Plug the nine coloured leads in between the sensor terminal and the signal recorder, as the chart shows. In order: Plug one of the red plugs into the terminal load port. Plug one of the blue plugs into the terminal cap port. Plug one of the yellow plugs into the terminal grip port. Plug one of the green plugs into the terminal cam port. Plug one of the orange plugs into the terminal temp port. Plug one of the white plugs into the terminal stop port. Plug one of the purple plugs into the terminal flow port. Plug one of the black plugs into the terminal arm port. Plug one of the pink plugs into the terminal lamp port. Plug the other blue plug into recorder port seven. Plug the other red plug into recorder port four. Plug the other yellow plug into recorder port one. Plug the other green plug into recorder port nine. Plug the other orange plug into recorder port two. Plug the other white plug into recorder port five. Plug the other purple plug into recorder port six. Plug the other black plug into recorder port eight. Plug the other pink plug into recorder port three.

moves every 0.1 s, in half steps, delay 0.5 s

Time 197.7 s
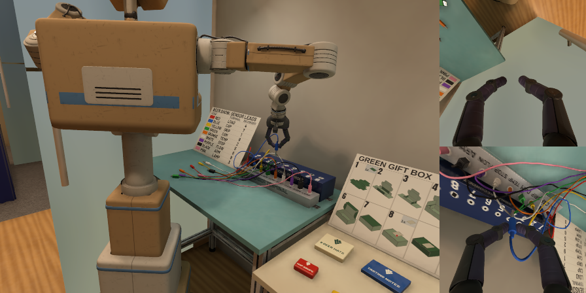C517 R576582522512593533406500534008t500486646i500511646e576495447 L388558550491594533403499476020t500518646i500482647e351462534

R505528497
R496512497
Rt500516493i500476488
Rt500510496i500484493
Rt500508497i500488495
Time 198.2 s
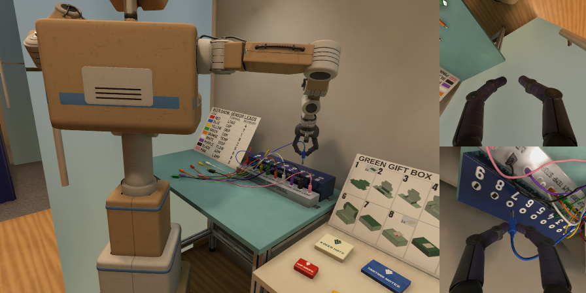C517 R598590515512593535406499534008t500486646i500511646e575496445 L388558550491594533403499476020t500518646i500482647e351462534

R498498500t500510496i500485494
R498502502t500514494i500480491
R498504502502500500500i500479490
R498506502t500515494
R498506500
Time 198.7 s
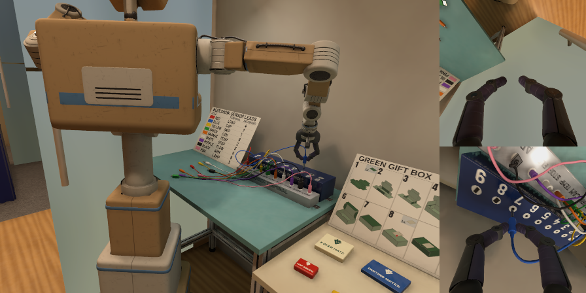C517 R599593515512593535406500534009t500486646i500512646e576497446 L388558550491594533403499476020t500518646i500482647e351462534

R498504498
R498504498
R498504500
R496504499
R496504497
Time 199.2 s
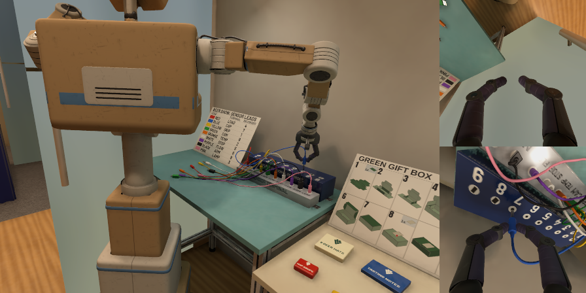C517 R599595516512593536406499534009t500486646i500512646e576497447 L388558550491594533403499476020t500518646i500482647e351462534

R499504496
R498504498
R498504498
R498504498
R496504497
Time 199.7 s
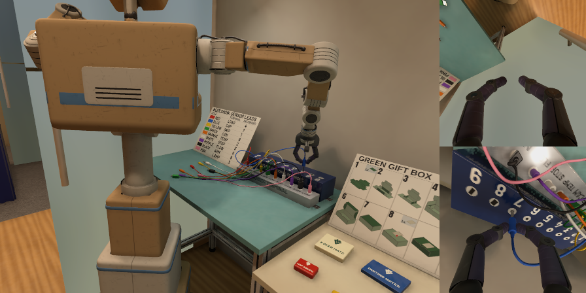C517 R599597516512593536406499534009t500486646i500512646e576497449 L388558550491594533403499476020t500518646i500482647e351462534

R496506497t500516492i500476488
R498506498t500519491i500472485
R498504498t500522489i500468482
R498502498t500524487i500464478
Rt500527485i500461474
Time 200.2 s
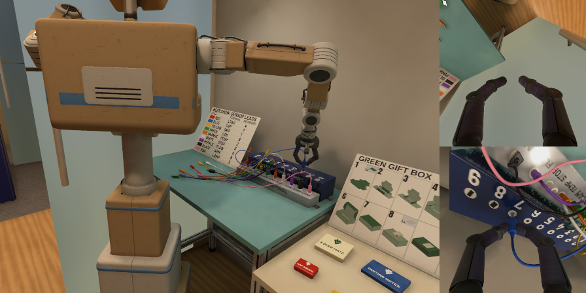C517 R599599516512593536406499534009t500486646i500512646e577498450 L388558550491594533403499476020t500518646i500482647e351462534

Rt500529482i500458470
hold
hold
R499502496t500528483
R499508496
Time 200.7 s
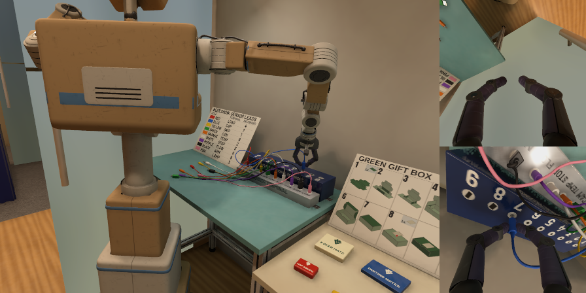C517 R599600516512593536406499534008t500487645i500512646e577498451 L388558550491594533403499476020t500518646i500482647e352462534

R499512496
R499512496
R497512495500500500500
R499512496
R499510496
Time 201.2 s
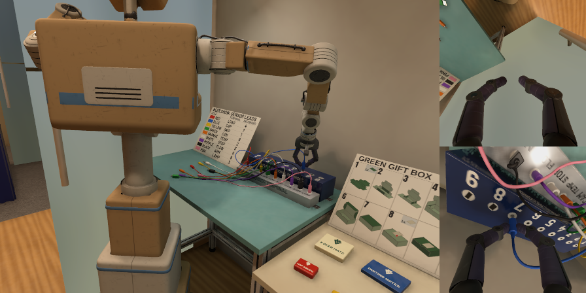C517 R599601516512593536406499534007t500488645i500512646e577498451 L388558550491594533403499476020t500518646i500482647e352462534

R497508495
R497506495
R497508495
hold
R499506496
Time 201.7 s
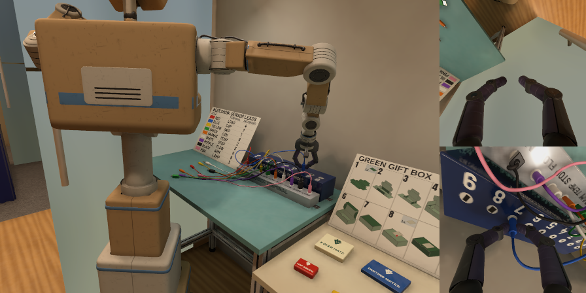C517 R599603516512592536406499534007t500488645i500512646e577498452 L388558550491594533403499476020t500518646i500482647e352462534

R499506496
R497508495
hold
hold
Rt500522489i500467481
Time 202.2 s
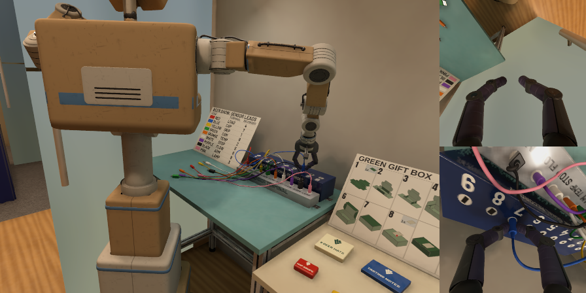C517 R599604516512592537406499534007t500488645i500512646e577498453 L388558550491594533403499476020t500518646i500482647e352462534

R497504495t500508497i500487495
R499502496t500499500i500501500e503494510
R499500496t500497500i500503500e503492510
R495486491t500496500i500503500
R492466489
R486444486t500500499
R473430488498504500500t500500501i500502500
